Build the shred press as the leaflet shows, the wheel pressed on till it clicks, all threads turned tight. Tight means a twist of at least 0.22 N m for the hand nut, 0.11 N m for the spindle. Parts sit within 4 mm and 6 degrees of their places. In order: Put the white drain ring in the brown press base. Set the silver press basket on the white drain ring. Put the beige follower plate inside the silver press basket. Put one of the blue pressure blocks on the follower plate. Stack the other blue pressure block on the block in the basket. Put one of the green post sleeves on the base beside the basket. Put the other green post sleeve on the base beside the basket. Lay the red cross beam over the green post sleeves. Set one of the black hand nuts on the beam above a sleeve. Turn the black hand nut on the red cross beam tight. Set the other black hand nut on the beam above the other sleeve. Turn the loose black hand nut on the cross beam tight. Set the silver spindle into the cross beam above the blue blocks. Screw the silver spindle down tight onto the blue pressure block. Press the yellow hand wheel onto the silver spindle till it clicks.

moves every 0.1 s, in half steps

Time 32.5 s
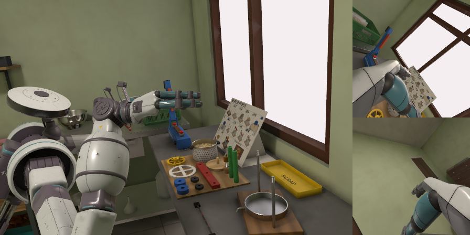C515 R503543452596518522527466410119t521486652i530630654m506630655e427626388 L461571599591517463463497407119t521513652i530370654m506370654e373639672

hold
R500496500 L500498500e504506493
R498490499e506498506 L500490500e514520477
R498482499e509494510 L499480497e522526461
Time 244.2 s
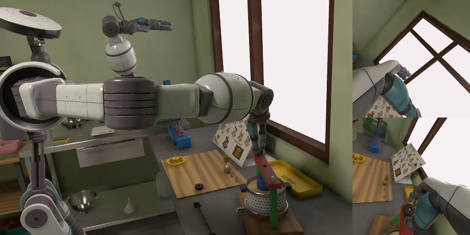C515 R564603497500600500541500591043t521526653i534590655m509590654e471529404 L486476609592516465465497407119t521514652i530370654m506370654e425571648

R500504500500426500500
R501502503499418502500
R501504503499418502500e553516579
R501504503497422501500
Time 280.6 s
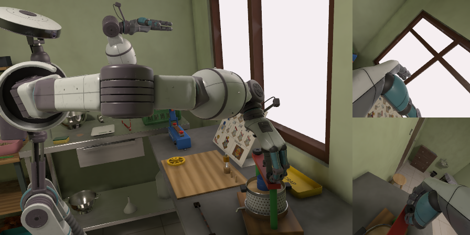C515 R561603446501600501504501400025t522534653i534579654m509582655e469522403 L487476609592517465465497406119t521514652i530370654m506370654e425571648

R496500501499604504500e560502578
R497500501499602504500
R497502501499592502500e541504560
R496502501499576502500e530494548
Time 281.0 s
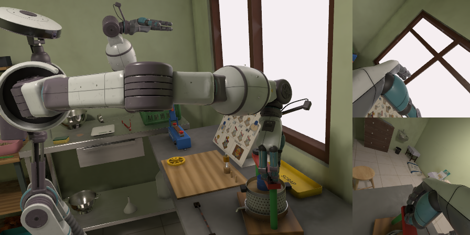C515 R561603445501600500438501422025t522534653i534578654m509581654e480523417 L487476609592517465465497407119t521514652i530370654m506370654e425571648

R497502503499544502500
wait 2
Rt499513497i499495499m500493498
R497500503t499505499i500498500m500498499
Rt500499500i500501500m500501500
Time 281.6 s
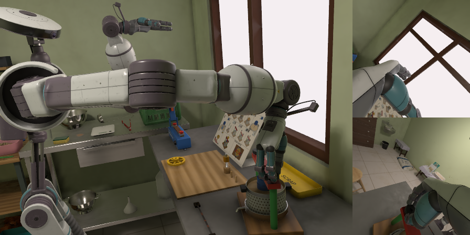C515 R561603445500600500428500430027t523533654i535579655m510582655e482522421 L487476609592517465465497407119t521514652i530370654m506370654e425572648

hold
Rt499499500
R499500502i500501500m500501500
Rt499497500i500503500m500503500
Rt499494500i499508500m500506500
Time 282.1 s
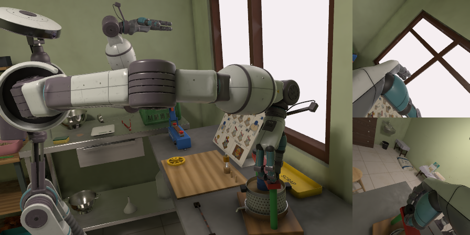C515 R561603446500600500428500430030t523531654i535581655m509583655e482522421 L486476609592517465465497407119t521514652i530370654m506370654e425571648

Rt499493500i499511500m500506500
Rt499497500i499507500
Ri500502500
hold
hold
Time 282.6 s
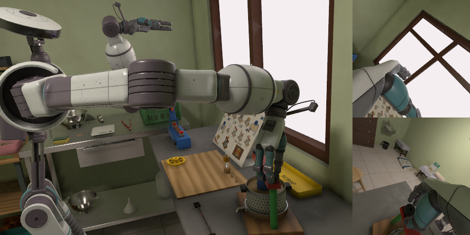C515 R561603446500600500429500430043t521526654i534590654m510589655e482522421 L486476609592517465465497407119t521514652i530370654m506370654e425571648

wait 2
R500498500
R500496500500496500500
R500494500500470500500
R500496500500438500500
